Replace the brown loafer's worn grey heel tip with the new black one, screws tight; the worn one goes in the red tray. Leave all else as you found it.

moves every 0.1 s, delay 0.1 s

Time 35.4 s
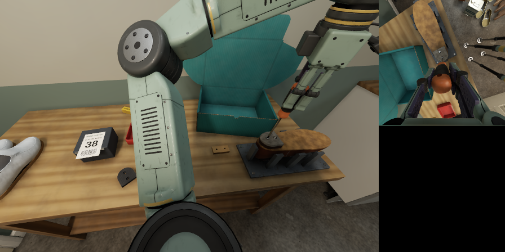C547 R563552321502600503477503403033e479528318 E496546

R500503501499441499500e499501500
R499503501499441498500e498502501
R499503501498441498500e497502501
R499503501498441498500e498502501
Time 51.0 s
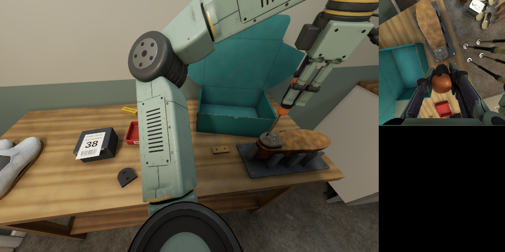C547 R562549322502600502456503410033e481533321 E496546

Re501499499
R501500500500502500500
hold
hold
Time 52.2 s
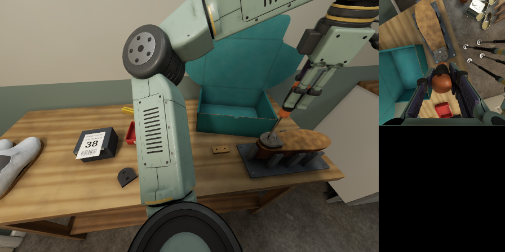C547 R563551321502600503489503401032e480529319 E496546

R499502502498445499500e496495495
R498502501499444498500e495495495
R498502500499444499500e496498498
R499503500499444499500e498500500
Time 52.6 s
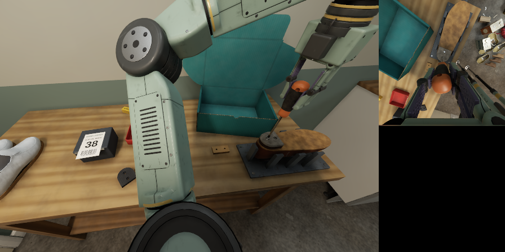C547 R563551322502600503556501417032e479527317 E496546

R499503500498445499500e499501500
R499503500498444499500e498501500
R499503500499444499500e498502501
R499503500499445499500e498502501
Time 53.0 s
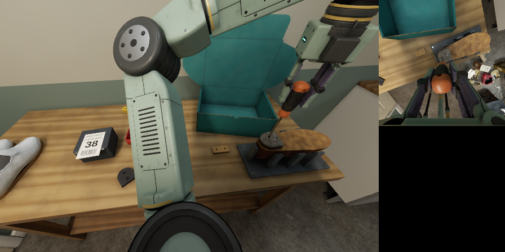C547 R562551321502600502599498484032e479527317 E496546

R499503499499446498500e498502501
R500503499498445498500e499501501
R500502499498445499500e500501501
R501502500498449499500e500502501
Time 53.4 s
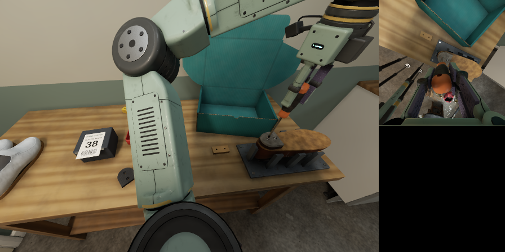C547 R562551321502600503573497568032e478527317 E496546

R500502500499468499500
R500502500500488499500
hold
hold
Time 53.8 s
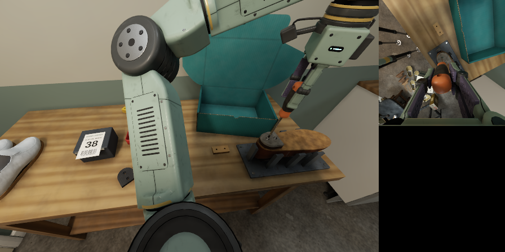C547 R562551321502600503542496591032e478526316 E496546

R500499501e502503503
R500495500e503503503
R499492500e504501502
R500491500500503500500e505501502
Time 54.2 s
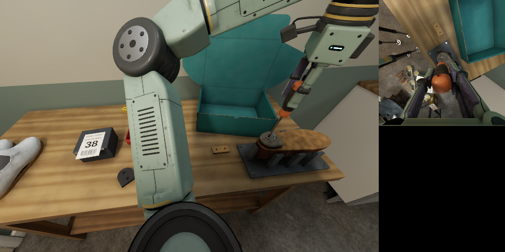C547 R562550321502600503542497591032e479527317 E496546

R501493500500519501500e509507507
R503495500501537501500e511511510
R503498501501548501500e509507507
R503499501502552501500e505501502
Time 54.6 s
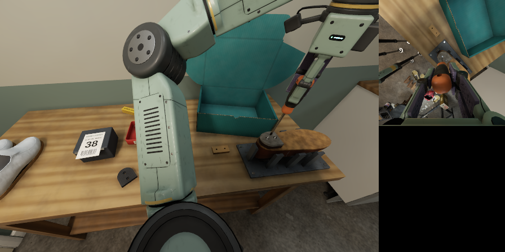C547 R562547321502600502565497576032e481530319 E496546

R503499500502552502500e504499500
R504499500502554502500e504499500
R504500500501554501500e503500500
R503500500501553501500e502500501
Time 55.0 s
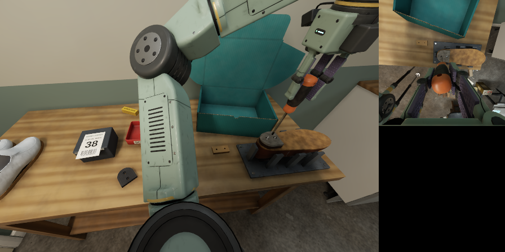C547 R563547321502600503600498509032e484530320 E496546

R503500500502553501500e503500501
R503500500502554501500e503500501
R503500501501554502500e503501500
R503500501501554502500e504500500
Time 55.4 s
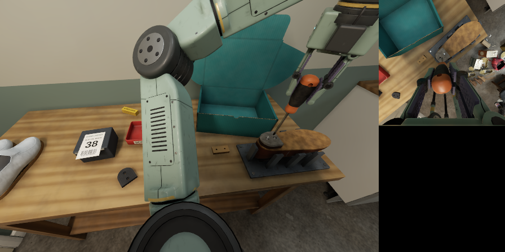C547 R565547321503600503570500428032e485530321 E496546

R504501500502553501500e503500501
R504500500502553501500e503500501
R503500500501553501500e503501501
R503501501501553502500e503501501
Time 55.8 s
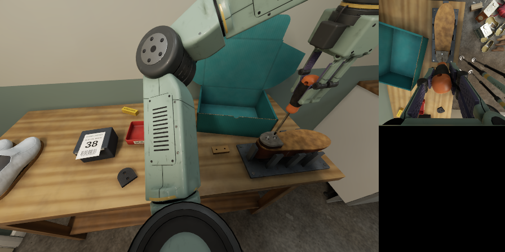C547 R566547321503600503508503400032e486531321 E496546

R503501501502553502500e503501501
R504501500502554502500e504501501
R504501500501555501500e503501501
R504501501501554501500e503500501
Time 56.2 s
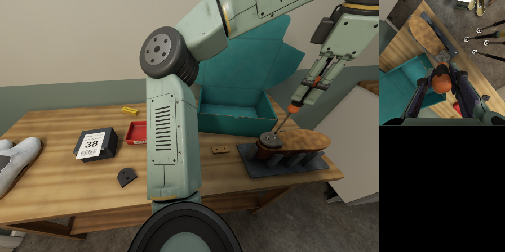C547 R568547321502600503435504424032e488531321 E496546

R503501500502553502500e502500500
R503501500502554502500e504500500
R503500500502554502500e504501501
R503500501501554502500e503501501
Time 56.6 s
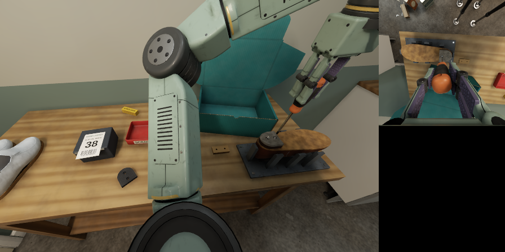C547 R569548322503600503400503493032e489531322 E496546

R503501501501553502500e503501501
R504501500502552501500e503501501
R504501500502550501500e503501501
R503501500501543501500e503500500
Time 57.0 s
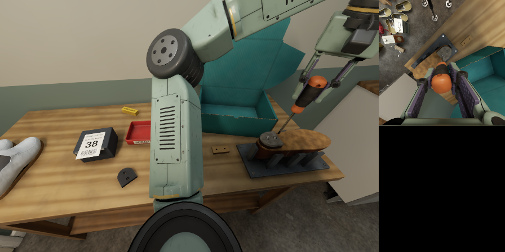C547 R571548322503600503431500573032e491532322 E496546

R501500500501526501500
hold
R500499500500501500500
R500500500
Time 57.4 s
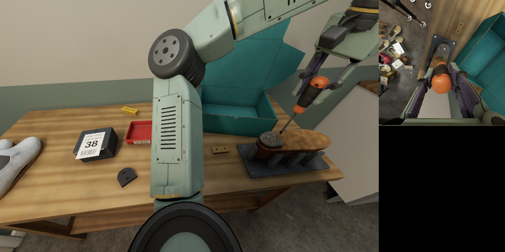C547 R571548322503600504457498590032e491532322 E496546

hold
hold
R500500500500501500500
hold
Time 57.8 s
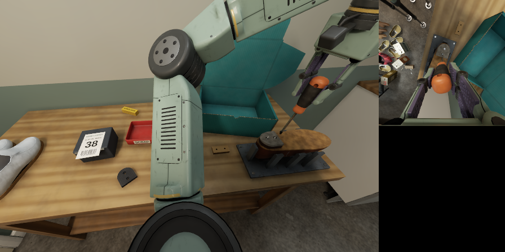C547 R572548322503600503457498590032e491532322 E496546

hold
hold
R494504499500513501500e494502501
R490508498500524502500e490505502
R492509499500519501500e492505503
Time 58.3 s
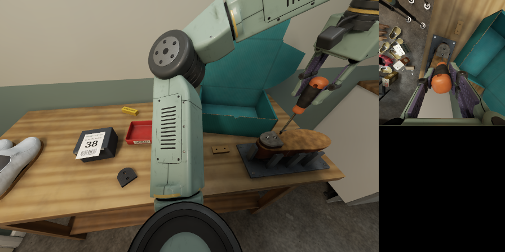C547 R570550322502600503470498595032e489533323 E496546

R497507500
R500506500
R500505500
hold
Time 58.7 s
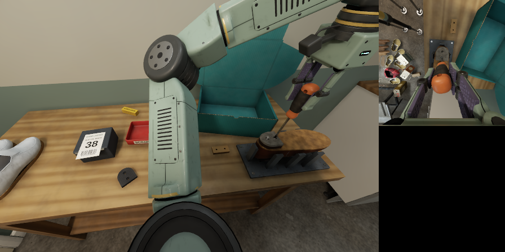C547 R569553321502600502481498598032e488535324 E496546

hold
hold
R501503500499476500500
R502504500499451499500
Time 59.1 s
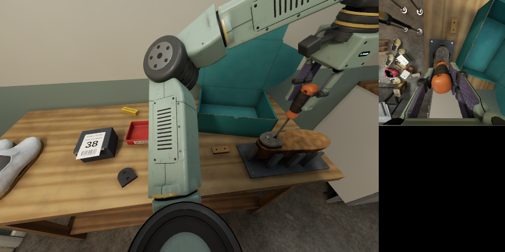C547 R569553321503600502481498598032e488535324 E496546

R502504500499440499500e494487490
R502504500499440499500e498496496
R502504501498440499500e501501501
R501504501498440499500e500500500
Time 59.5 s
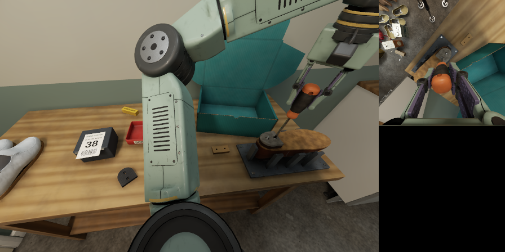C547 R569553321502600503418500557032e486530320 E496546

R501504501498440499500e500501501
R501503501499440499500e501502501
R501503502498440499500e502503502
R501503502498440499500e501500500
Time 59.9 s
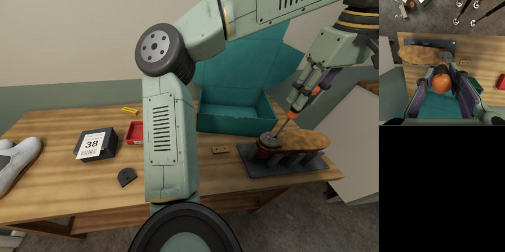C547 R570553321502600503408503462032e486530320 E496546

R501503502498441499500e500501501
R500503502499440499500e500502501
R500503502499440499500e499500499
R500503502498440499500e498499499
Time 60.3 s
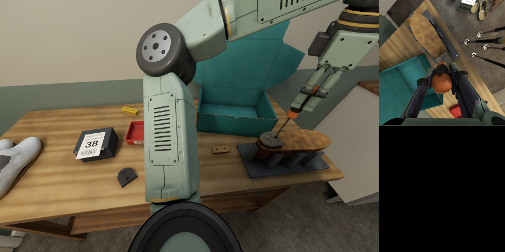C547 R570553322502600503459503409032e487530320 E496546

R499503501498439498500e499501501
R499503501499439499500e499504503
R499503501499441499500e499501501
R499503501498440499500e498500500
